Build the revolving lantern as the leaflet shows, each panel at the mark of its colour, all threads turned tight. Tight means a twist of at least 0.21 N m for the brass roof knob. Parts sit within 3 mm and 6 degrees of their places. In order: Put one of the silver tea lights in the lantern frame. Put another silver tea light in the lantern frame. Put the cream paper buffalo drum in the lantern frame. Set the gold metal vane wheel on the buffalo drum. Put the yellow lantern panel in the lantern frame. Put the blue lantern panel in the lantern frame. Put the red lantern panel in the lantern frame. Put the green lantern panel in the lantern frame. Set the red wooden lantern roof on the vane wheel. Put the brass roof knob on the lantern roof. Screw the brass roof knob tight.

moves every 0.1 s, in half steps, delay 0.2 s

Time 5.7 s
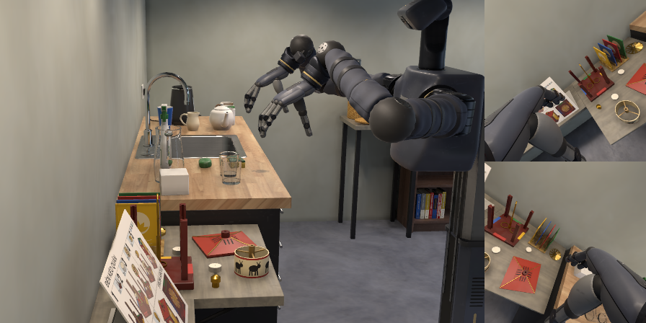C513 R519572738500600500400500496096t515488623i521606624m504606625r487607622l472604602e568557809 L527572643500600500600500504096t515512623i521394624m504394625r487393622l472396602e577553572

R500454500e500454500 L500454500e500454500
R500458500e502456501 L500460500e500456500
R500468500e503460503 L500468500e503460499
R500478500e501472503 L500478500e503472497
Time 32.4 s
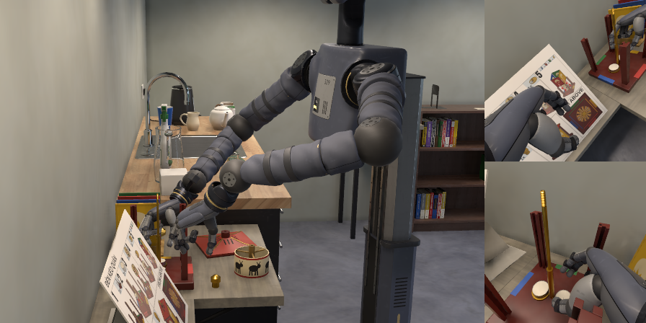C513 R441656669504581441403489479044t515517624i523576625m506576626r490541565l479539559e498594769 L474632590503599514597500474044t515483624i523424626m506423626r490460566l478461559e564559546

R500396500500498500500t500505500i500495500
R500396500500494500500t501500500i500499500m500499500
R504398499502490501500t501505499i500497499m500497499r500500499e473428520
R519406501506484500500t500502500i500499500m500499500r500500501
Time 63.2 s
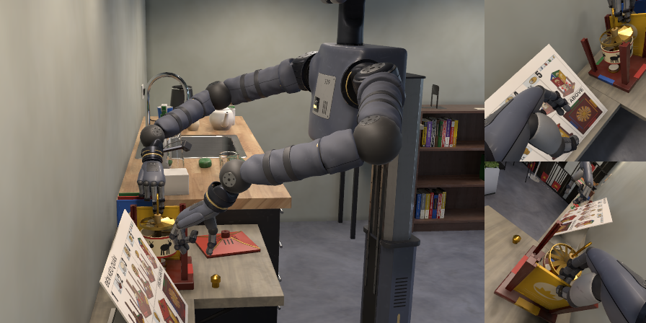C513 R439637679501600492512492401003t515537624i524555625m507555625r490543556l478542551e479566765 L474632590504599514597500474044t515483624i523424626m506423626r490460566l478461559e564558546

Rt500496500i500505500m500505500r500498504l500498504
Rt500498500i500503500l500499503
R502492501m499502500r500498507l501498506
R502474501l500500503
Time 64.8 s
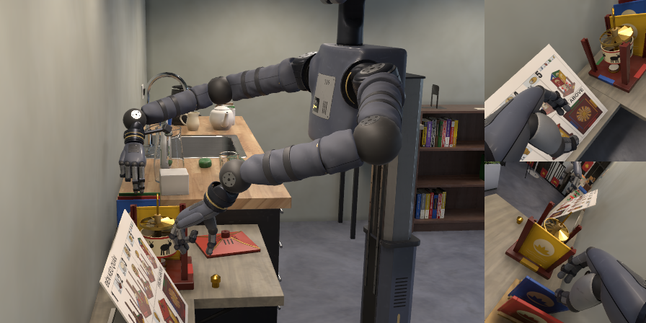C513 R421630707500600495510495401016t515531624i524562625m506562625r490541566l479539560e481563771 L474632590504599514597500474044t515483624i523424626m506423626r490460566l478461559e564558546

hold
hold
R501514498
R501526498
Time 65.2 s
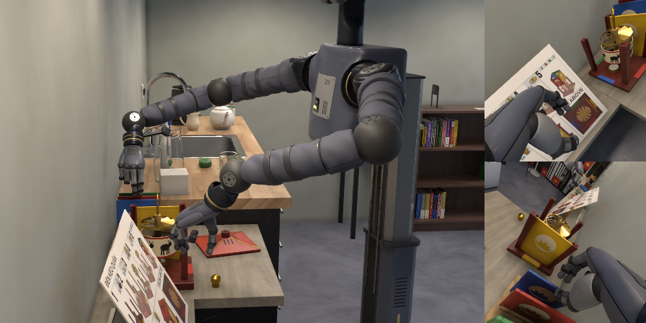C513 R420632708500600495510495401016t515531624i524562625m506562625r490541566l479539560e481564770 L474632590503599514597500474044t515483624i523424626m506423626r490460566l478461559e564558546

R501526498502500501500
R500520500
R503520499
R502522501t500504500i500496500m500496500
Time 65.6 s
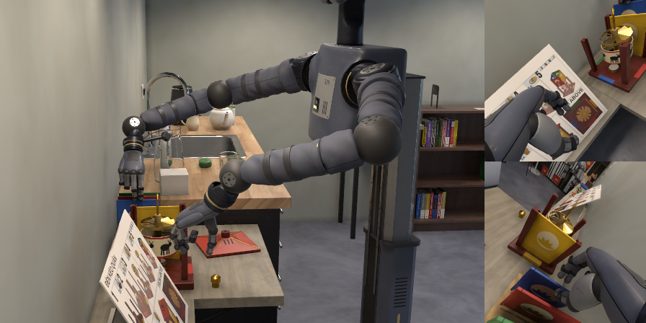C513 R420636708500600496510496401016t515531624i524562625m506562625r490541566l479539560e481566768 L474632590504599514597500474044t515483624i523424626m506423626r490460566l478461559e564558546

R500516500t500505500i500495500m500495500
R498512499t500505500i500495500m500495500
Rt500505500i500495500m500495500
Rt500504500i500495500m500495500
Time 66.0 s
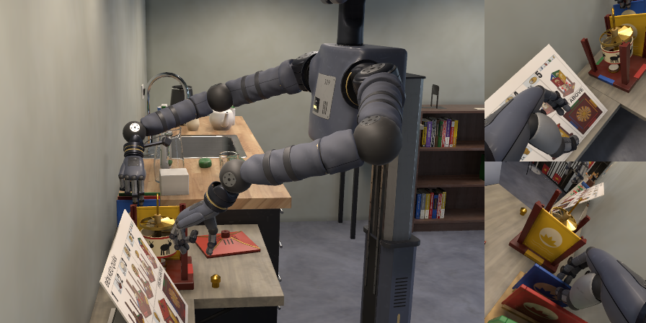C513 R420640708500600496510496401008t515535624i524559625m506558625r490541566l479539560e481568767 L474632590503599514597500474044t515483624i523424626m506423626r490460566l478461559e564558546

Rt500504500i500494500m500495500
Rt500504499i499498499m500498499
Rt501511496i498496498m499496497r500500498l500501498
Rt502518492i498494496m499493495r500500497l501500497
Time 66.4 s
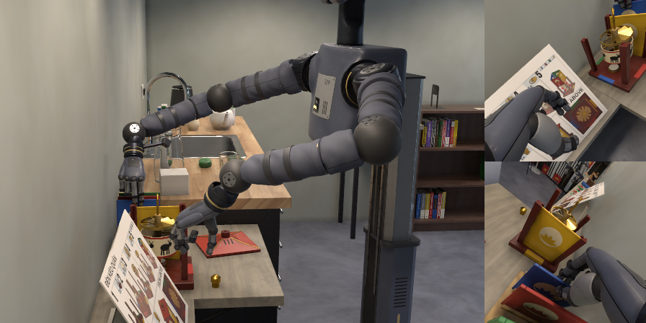C513 R420641708500600496510496401002t515537625i525554626m506554626r490541566l479539560e481569766 L474632590503599514597500474044t515483624i523424626m506423626r490460566l478461559e564558546

Rt502518492i498492496l501501497
Rt502518493i498491497m500491496r500500497l501501497
R502496501i498491497r500500497
R502480501r500500497l500500498e500482511
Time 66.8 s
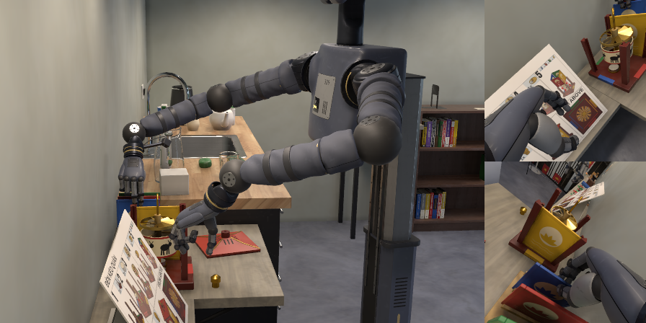C513 R420641708500600496510496401000t515539624i524554625m506554625r490541563l479540557e481568766 L474632590504599514597500474044t515483624i523424626m506423626r490460566l478461559e564558546

R501460498r500500497l500500498
R501444496
R502432494r500501497l500501498
R505414487498500499500
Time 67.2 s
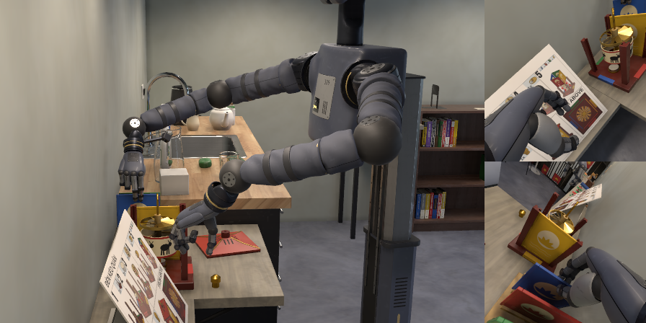C513 R420635708500600496510496401000t515539624i524554625m507554625r490541559l479540554e480566768 L474632590504599514597500474044t515483624i523424626m506423626r490460566l478461559e564558546

R509404476e498454516
R512402466r499501499l500501498e493448508
R515402459
R519408449
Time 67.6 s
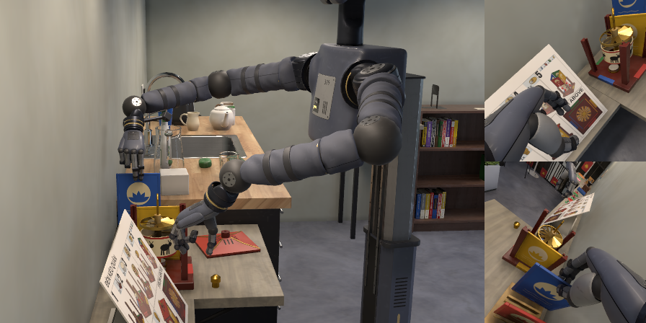C513 R421617704500600496510496401000t515539624i524554625m507554625r490541557l479541552e480558772 L474632590504599513597500474044t515483624i523424626m506423626r490460566l478461559e564558546

R521412442498498499500r500501499
R524418434
R525424431
R527430425e484464469
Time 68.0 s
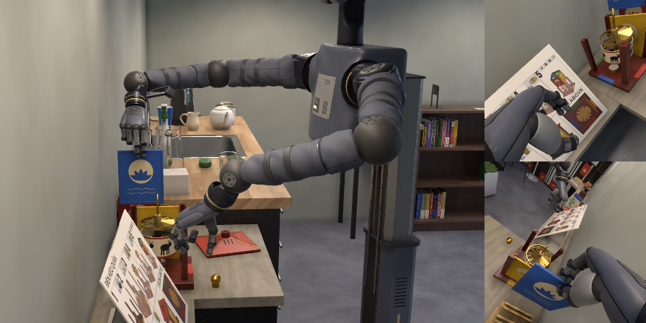C513 R426597693500600495511495401000t515539624i524554625m507554625r490543556l478542551e479549771 L474632590504599514597500474044t515483624i523424626m506423626r490460566l478461559e564558546

R531436420498500499500e482464462
R533444414e484470458
R533452410498498499500e481474446
R534466406e481478440
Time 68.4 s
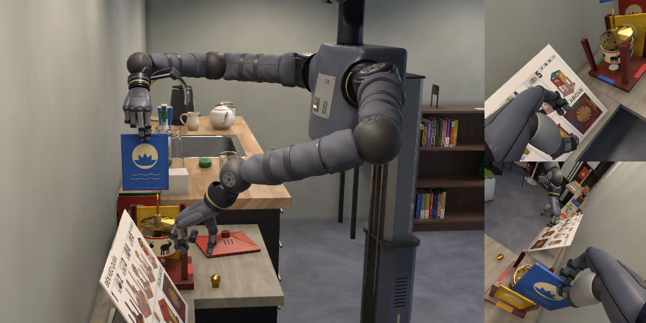C513 R432583676500600495511495401000t515539624i524554625m507554625r490543556l478542551e475542765 L474632590504599514597500474044t515483624i523424626m506423626r490460566l478461559e564558546

R535482404e484484439
R534510408497500501500e487496442
R530536417
R523558442
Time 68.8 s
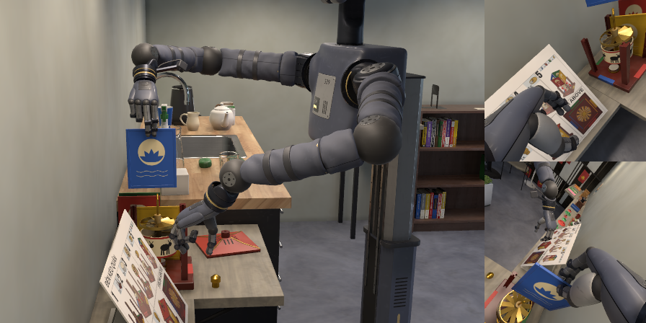C513 R439577656501600494512494401000t515539624i524554625m507554625r490543556l478542551e472537753 L474632590503599514597500474044t515483624i523424626m506423626r490460566l478461559e564558546

R512564466
R507558488
R503538499
R501518503
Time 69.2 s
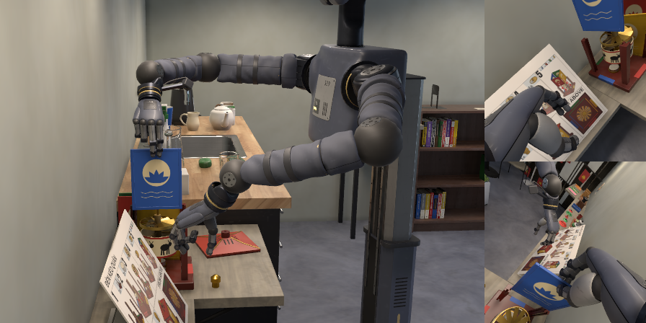C513 R443589644501600493512493401000t515539624i524554625m507554625r490543556l478542551e470541744 L474632590503599514597500474044t515483624i523424626m506423626r490460566l478461559e564559546

R500506500
hold
hold
hold
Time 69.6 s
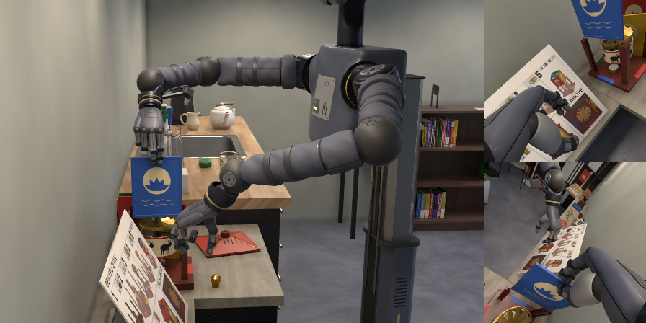C513 R444593645500600493512493401000t515539624i524554625m507554625r490543556l478542551e470544744 L474632590503599513597500474044t515483624i523424626m506423626r490460566l478461559e564559546

hold
R500502500498498499500
R500504500
R500506500498500499500
R500506500
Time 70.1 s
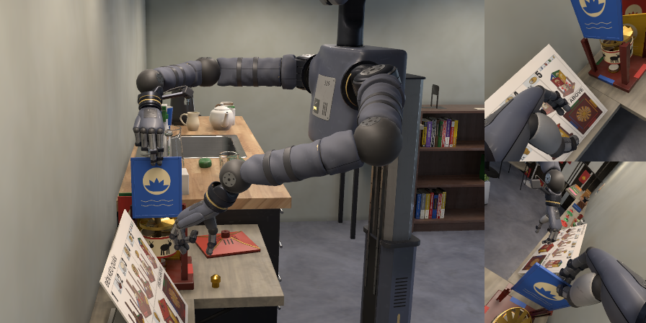C513 R444593644501600492513492401000t515539624i524554625m507554625r490543556l478542551e470545743 L474632590504599514597500474044t515483624i523424626m506423626r490460566l478461559e564559546

R500510500
R500512500i498492497m498491495
R502510501
R502506501
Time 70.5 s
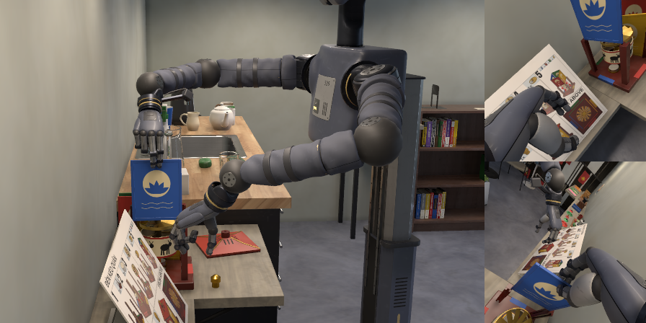C513 R443595644501600492512492401000t515539624i524554625m507554625r490543556l478542551e470546744 L474632590504599514597500474044t515483624i523424626m506423626r490460566l478461559e564559546

R500504500
hold
hold
hold
